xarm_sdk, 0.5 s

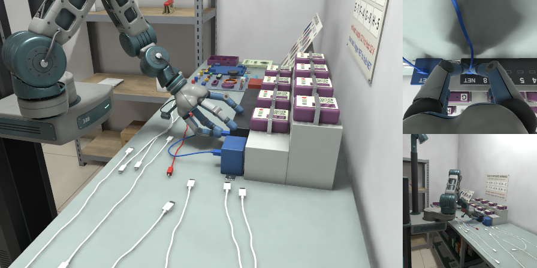R 536 89 853, 71 2 -70, 47 72 50, 78, tips 0 -15 157, 13 0 157, 0 83 158, -87 0 157. Base. Camera 743 -795 1276, -26 86 -44, 96 28 -1
arm.set_servo_cartesian([536.4, 89.0, 852.8, 144.3, 30.4, 126.9])
arm.set_gripper_position(416)
arm.move_thumb(0.0, -14.6, 157.3)
arm.move_index(13.3, 0.0, 157.3)
arm.move_middle(0.0, 82.8, 157.9)
arm.move_ring(-86.9, 0.0, 157.3)
base.move(0.0, 0.0, 0.0)

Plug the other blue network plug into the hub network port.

arm.set_servo_cartesian([535.2, 89.1, 853.3, 144.4, 30.3, 127.0])
arm.set_gripper_position(484)
arm.move_thumb(0.0, -27.6, 156.6)
arm.move_index(24.1, 0.0, 157.0)
arm.move_middle(0.0, 83.2, 157.8)
arm.move_ring(-87.0, 0.0, 157.2)
base.move(-0.1, 0.0, 0.0)
